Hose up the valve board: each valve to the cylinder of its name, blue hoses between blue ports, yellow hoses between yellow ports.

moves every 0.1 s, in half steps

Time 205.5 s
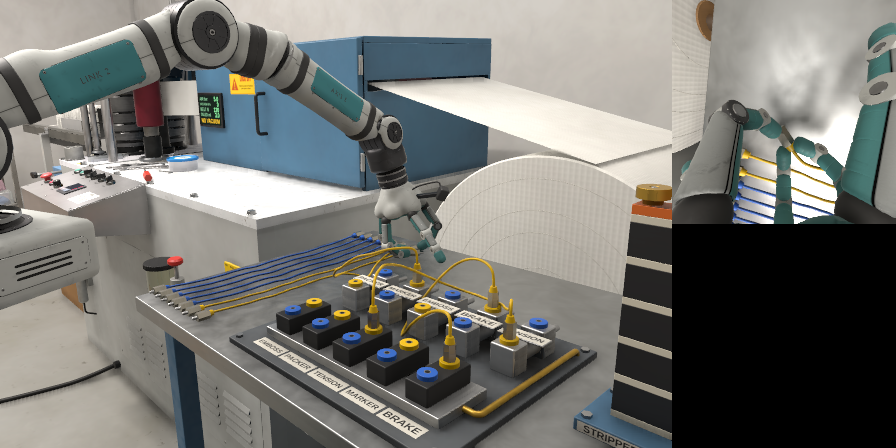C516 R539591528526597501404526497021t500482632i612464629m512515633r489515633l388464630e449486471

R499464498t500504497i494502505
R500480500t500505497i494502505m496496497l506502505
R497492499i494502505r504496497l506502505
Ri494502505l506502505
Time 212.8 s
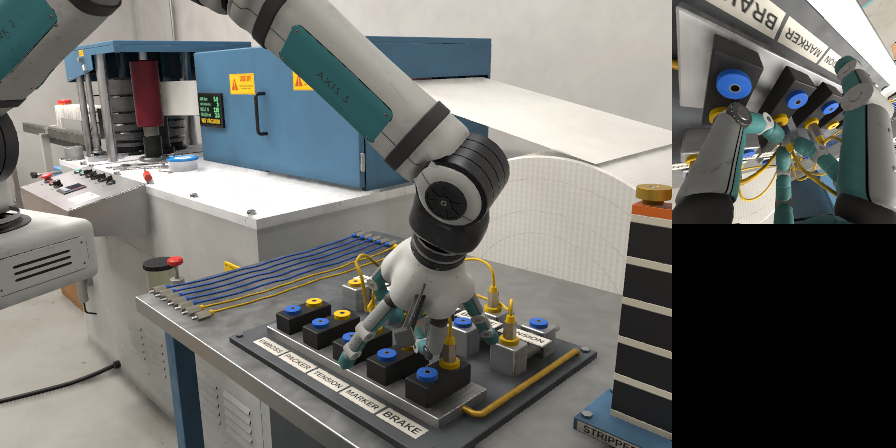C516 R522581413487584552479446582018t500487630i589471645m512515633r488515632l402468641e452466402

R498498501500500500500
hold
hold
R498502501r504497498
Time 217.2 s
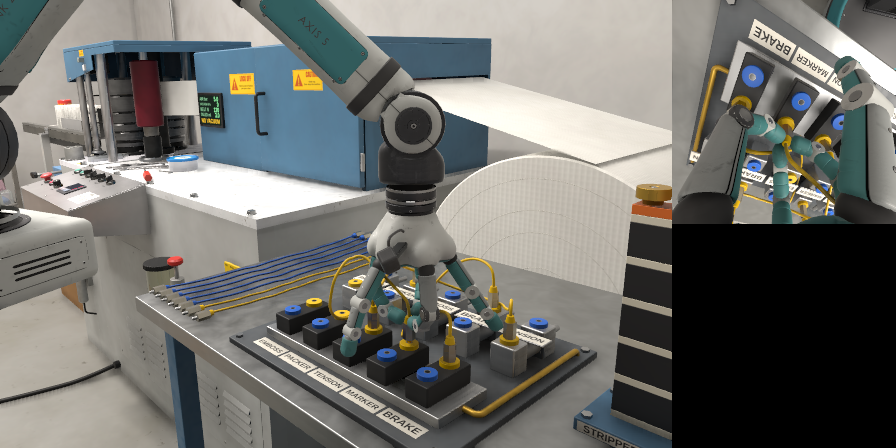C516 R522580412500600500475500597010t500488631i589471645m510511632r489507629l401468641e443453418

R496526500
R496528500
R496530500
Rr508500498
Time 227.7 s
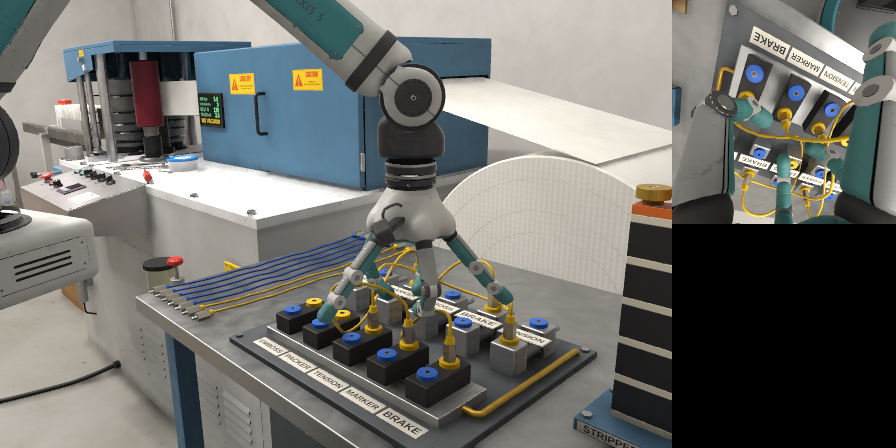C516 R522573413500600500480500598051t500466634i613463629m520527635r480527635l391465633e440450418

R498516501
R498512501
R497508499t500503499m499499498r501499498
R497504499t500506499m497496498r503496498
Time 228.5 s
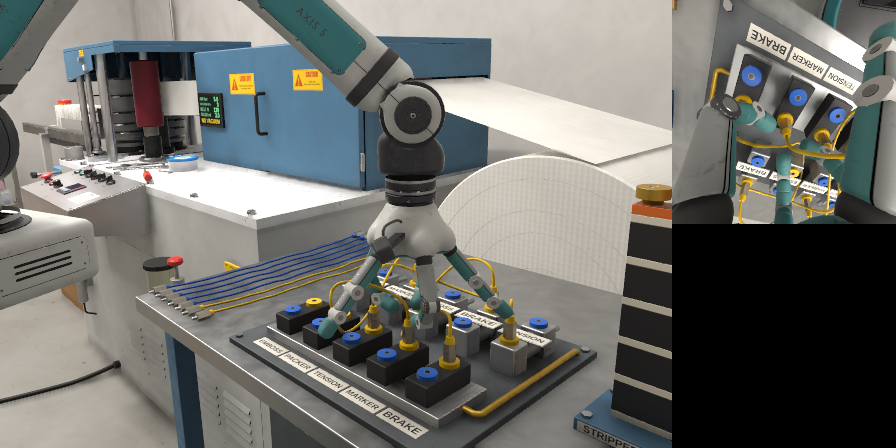C516 R522577413500600500480500598038t500473633i613463629m516522633r484522632l391465633e441452418

Rt500503498i498501502m496494498r505494498l497499498
Rt500502500i499500500m499499500r501499500l496498496
Rt500503498i499500501m499499499r501499499
R496496502t500508496i497501503m496495497r503495497l501500500
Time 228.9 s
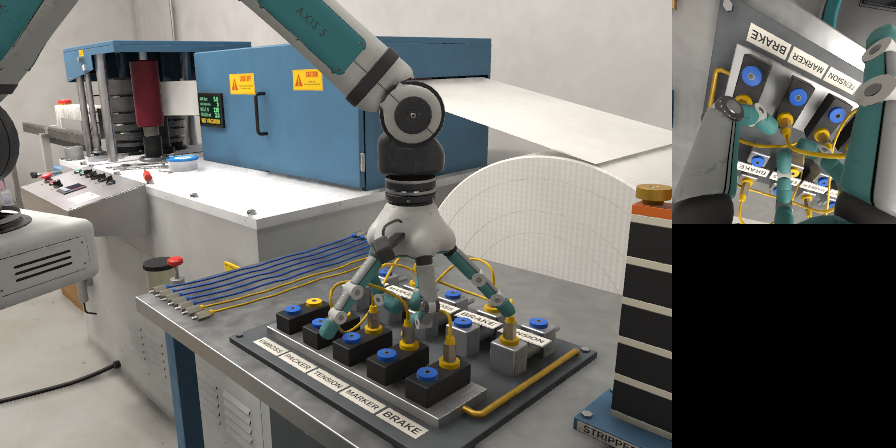C516 R522577413500600500480500598031t500476632i612463630m514519632r486519632l388464630e441452418

Rt500501501i501500499m500500501r500500501l499500499
Rt500503499i499501501m498497499r502497499l501501501
Rt500497503i502500498m502502502r499502502l498499498
Ri504499496
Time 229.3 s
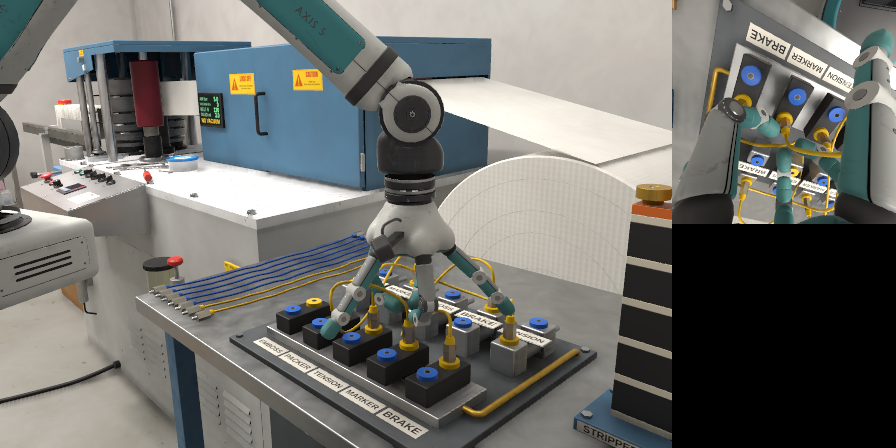C516 R522577413500600500480500598027t500478632i610465632m513517632r487517632l388464630e441451418

Ri504499496
R496506500
R494518500i504498496
R494518500t500504500i503499497m498497500r502497500
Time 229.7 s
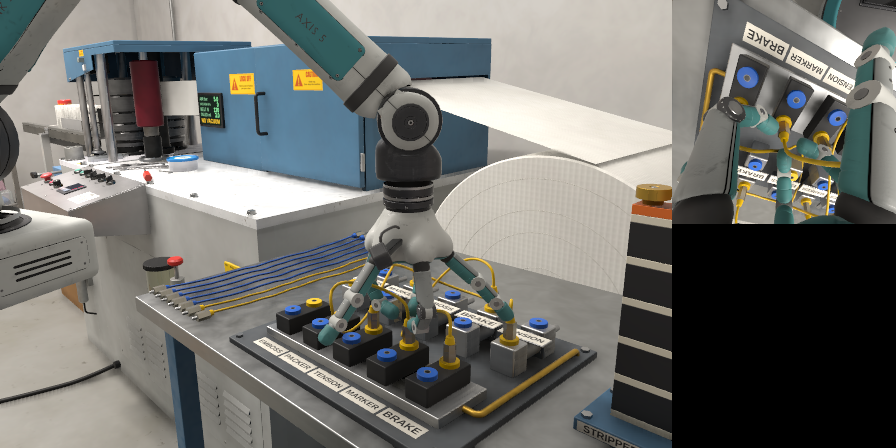C516 R521579413500600500480500598030t500477633i611464631m514518632r487518632l387463629e442452418

R496508502t500506500m497496500r503496500
hold
Rt500505500m497496500r503496500
Rt500505500i502499498m497496500r503496500
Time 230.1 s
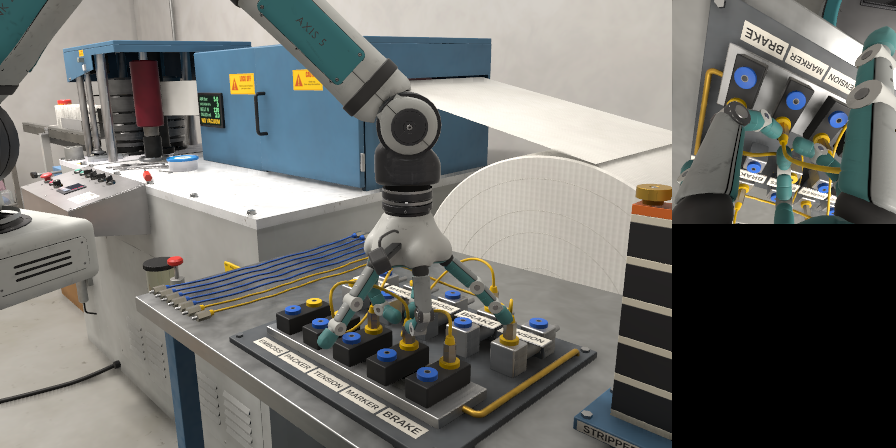C516 R521580413500600500480500598018t500483633i611464631m511514633r490514633l387463629e442452418

Rt500505500m497496500r503496500
Rt500505500m497496500r503496500
Rt500505500m497496500r503496500
Rm497496500r503496500
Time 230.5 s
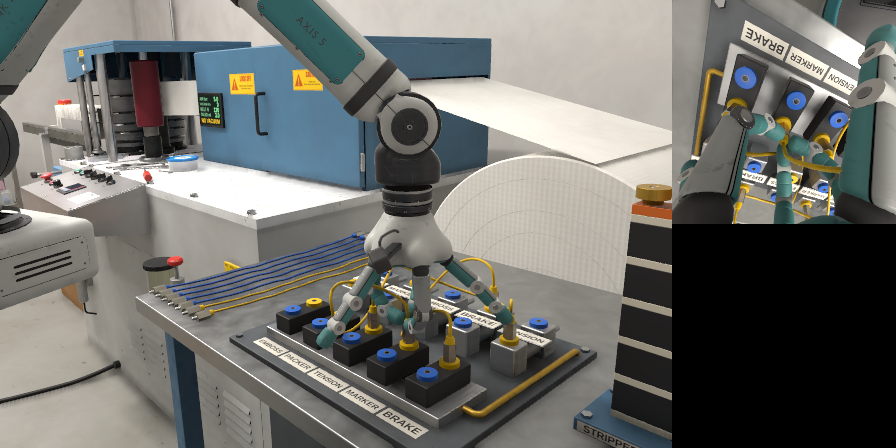C516 R521580413500600500480500598009t500488634i612464630m507510633r493511633l387463629e442452418

Rt500500499m497496500r500500499
Rt500503498m499499499r501498498
Rt500512490i499500501m494493492r506491492l502501503
Rt500520483i496501503m491488486r510486486l505502504
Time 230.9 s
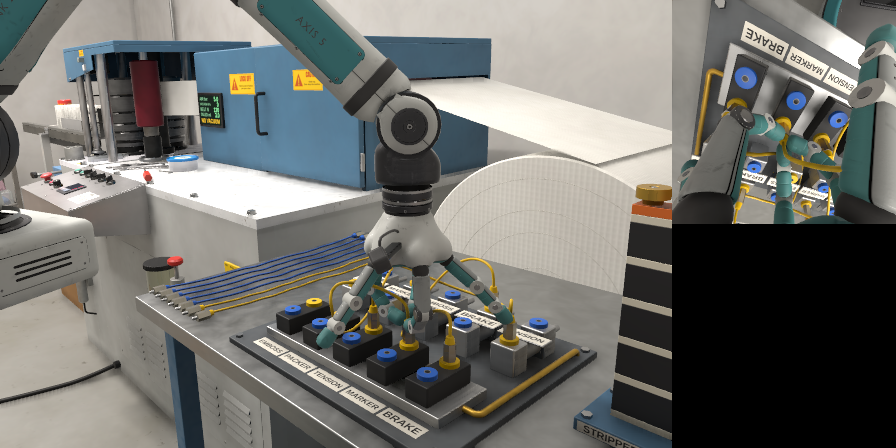C516 R521580413500600500480500598007t500488634i611464630m507509633r493510633l388463630e442452418

Rt500521480i493502506m489486484r512484484l506502505
Rt500523477i493502506m488484481r513482481l506502505
Rt500525474i494502505m487482479r514480479l506502505
Rt500525472i494502505m486481477r514480477l506502505
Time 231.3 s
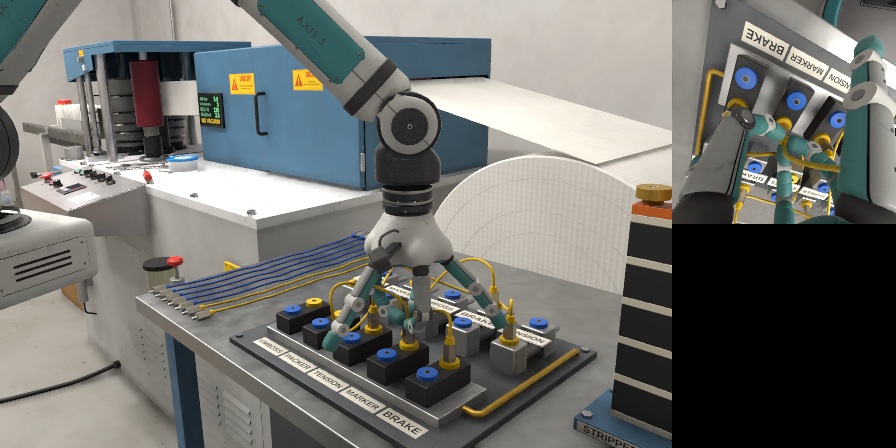C516 R521580413500600500481500598007t500488634i604466637m507509633r493510633l395466636e442452418

Rl506502504
Ri496501503r514480478l506502504
Ri498501501l506502504
R498500501r513480478l507502504
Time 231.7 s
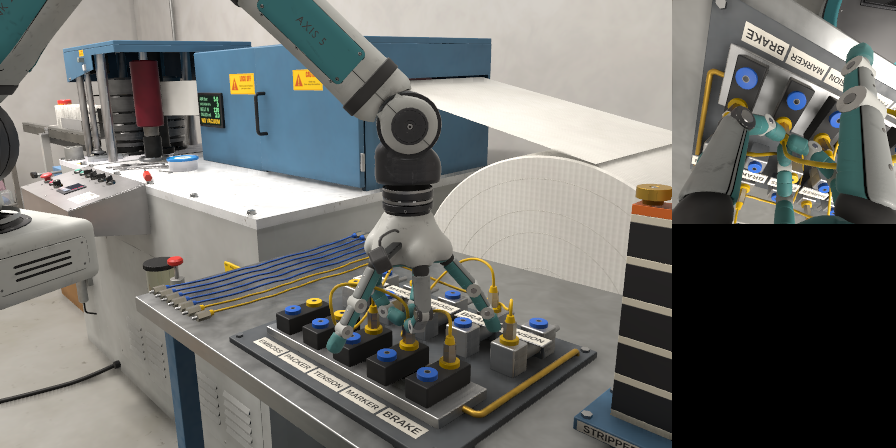C516 R521580413500600500481500598007t500488634i599468641m507508633r494510633l402468640e442452418

R500500500m485482477l507502504
Rl507502504
R498502501
R497506499
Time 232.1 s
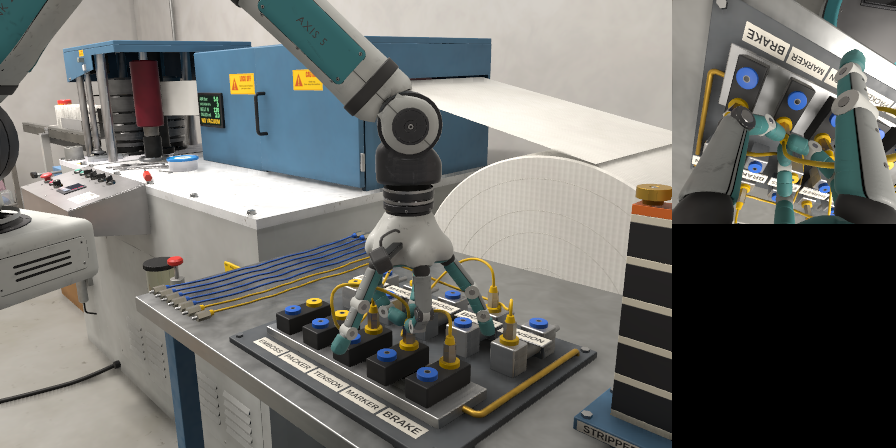C516 R521580413500600500480500598007t500488634i595469643m508508633r494510633l409470645e442452418

R496510500
R496516502
R496520502
R496524502
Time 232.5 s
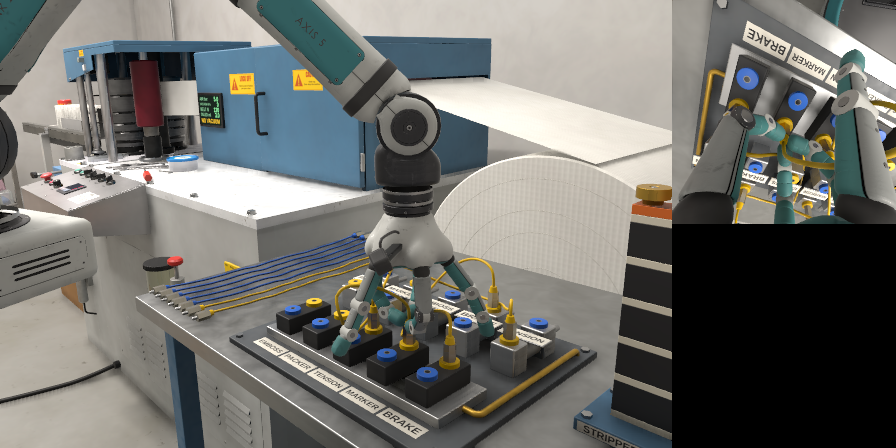C516 R521580413501600500480500598007t500488634i595469643m508508632r494510632l410470645e443453418

R496526502
R494528502
hold
hold
R496512500
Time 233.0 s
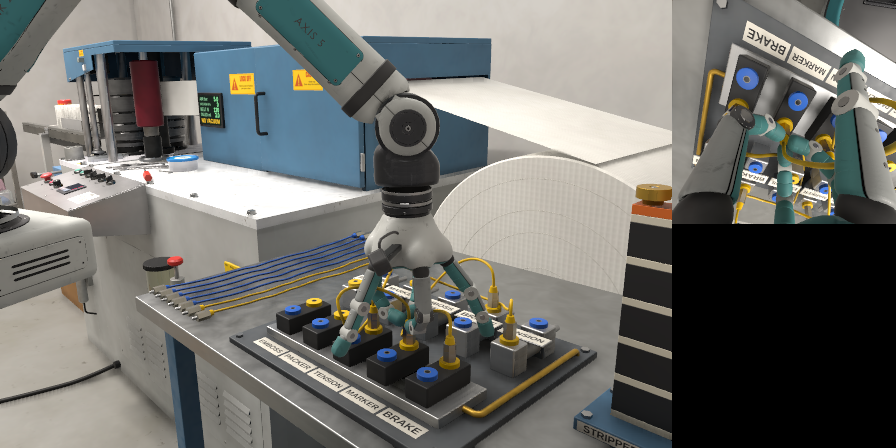C516 R521580413501600500481500598007t500488634i595469643m508508632r494510632l410470645e443453418

R496500500500500500500
R496496500
Rt500521480i504499498m488486484r511484484l501501500
R497496499t500508494i501500499m496495495r504494495l501500500
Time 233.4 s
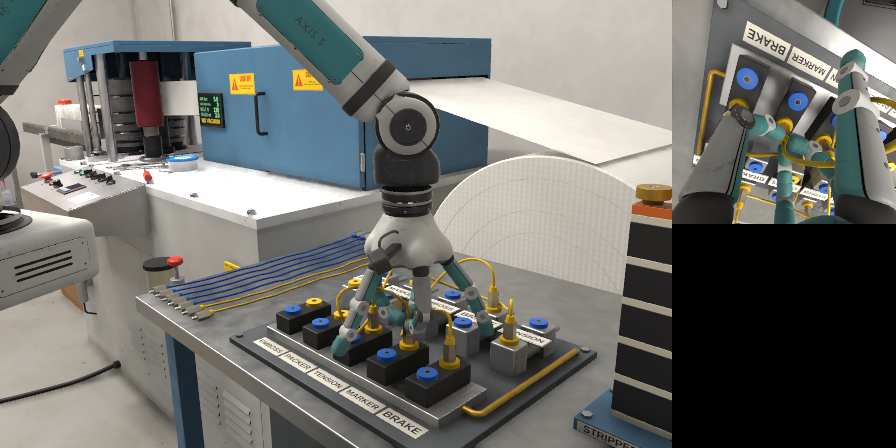C516 R521580413501600500481501598007t500488634i596469643m508508632r494510633l411471645e442452418

Rt500499500i499500500m500500499r500500499l499500500
Ri499500501m500501500r500501500l499499500
Rt500498500i497501502m501501500r499501500
Rt500498500m501502500r499501500
Rt500496500i502499499m502503500r498503500l496499498
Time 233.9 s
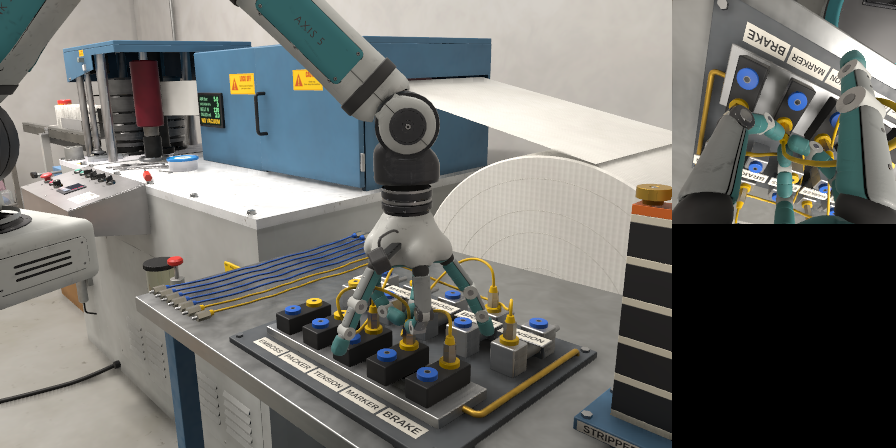C516 R521580413501600500481500598010t500487634i594470644m509509632r493512633l410470645e442452418

R498498501t500494499i509497494m503506500r496505500l490497494
Rt500491499i510497493m505508501r494507500l484495490
Rt500490499i512496490m506510501r493509500l484495489
Rt500489499i508498494m507510500r492509500
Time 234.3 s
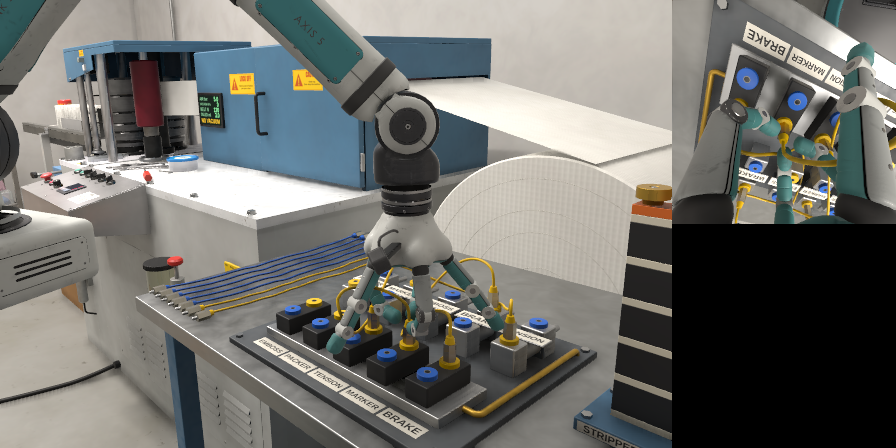C516 R521580413501600500481500598027t500478633i601467639m513516633r488518632l396466637e442452418

Rt500489500i507498494m507510501r492510502l494498495
Rt500491502m505508502r494507503l495499496
Ri504499497
Ri505498496r499502501
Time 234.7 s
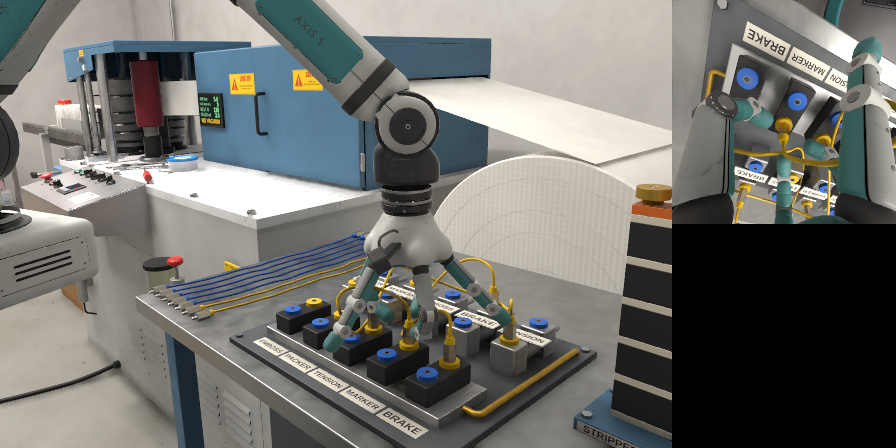C516 R521580413501600500481500598050t500467635i605466636m519526634r480527635l390464632e442452418

Ri504498496l497499497
Ri504499497
R498496501i505498495
hold
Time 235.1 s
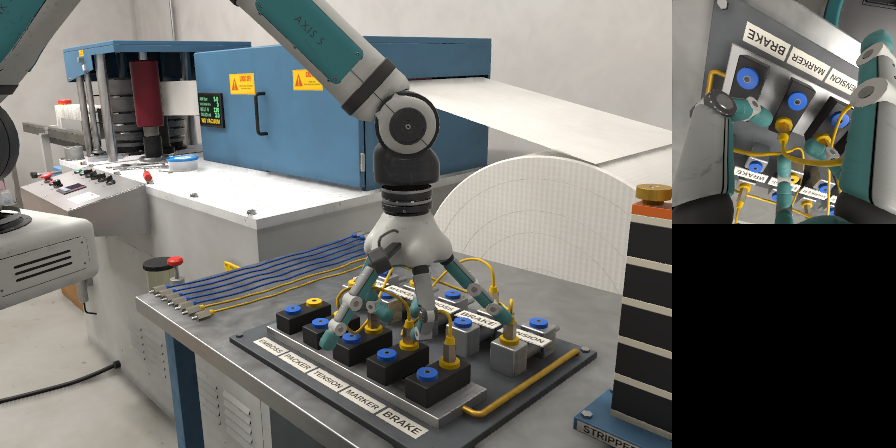C516 R521580413501600500481500598051t500466635i610464632m520527635r480528635l389464631e442452418

R497494499
R497492499
R498490501501500502500
R498488501
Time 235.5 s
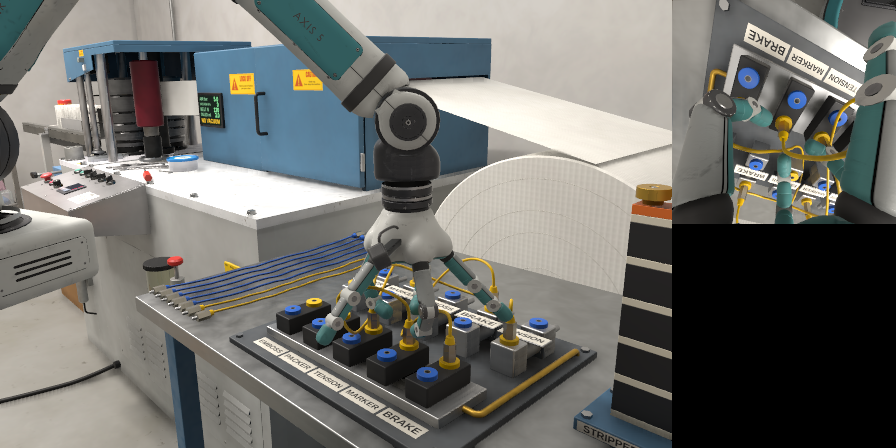C516 R521578413501600500481500598051t500466635i613463629m520527635r480528635l389464631e441452418

R498484501
R497478499
R497478499
R498480501
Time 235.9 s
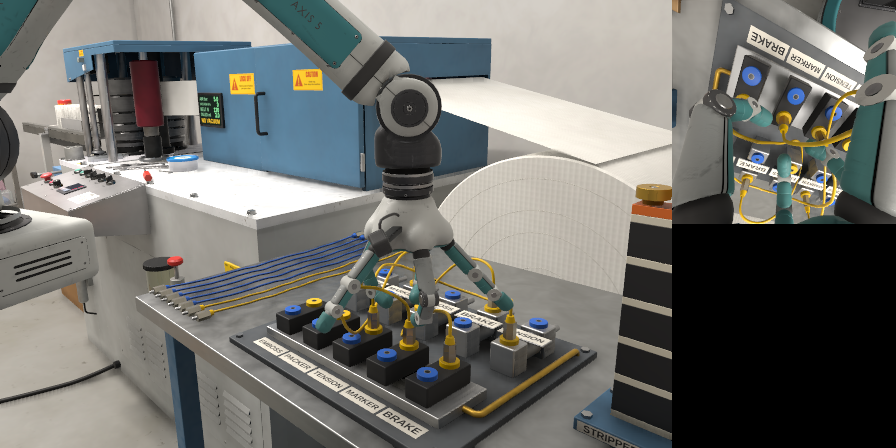C516 R521574413500600500481500598051t500466635i613463629m520527635r480528635l389464631e440450418

R498478501
R498472501
R497466499
R497460499
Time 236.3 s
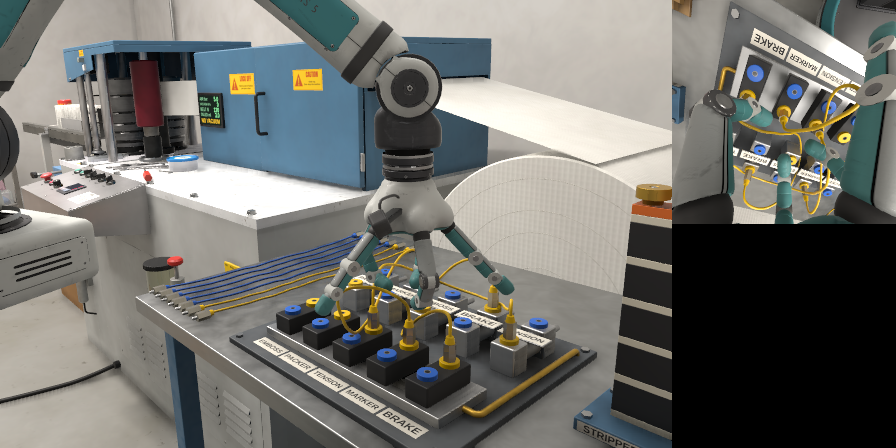C516 R521569413500600500481500598051t500466635i613463629m520527635r480528635l389464631e437448418

R498452501
R498444501t500502498m499499498r501499498
R498436501t500506498m497496498r503496498
R497434499t500505498
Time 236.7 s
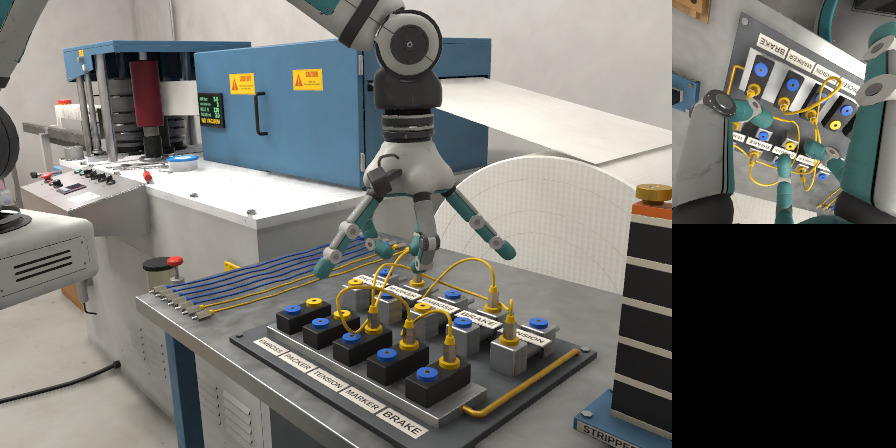C516 R521557413501600500481500598048t500468634i613463629m519526633r481526634l389464631e432445418

R497440499t500502499i499500501m499498499r501498499l499500499
R498452501t500509493i496502504m495492494r505492494l501500501
R500472500t500499500i500501500m500499500r500499500l498499498
Rt500499501m499498499r501498499l498499498
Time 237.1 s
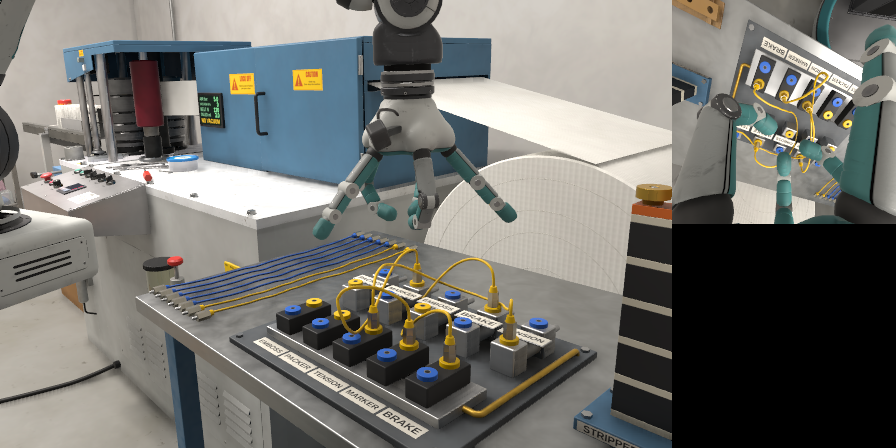C516 R521547413501600500481500598034t500475629i611464631m515520630r485521630l390464631e428442419

Rt500496503i502499498m502503502r498502502
Rm501502501
R493498503
R473500518498504501500m500501501
